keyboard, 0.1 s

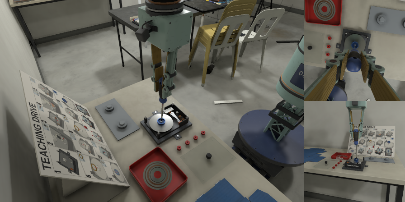R 26 372 465, 0 100 0, -59 0 81, 30. Base. Camera 1360, -2 68 73, 100 3 0

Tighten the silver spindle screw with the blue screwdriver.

> w1 q9 x9
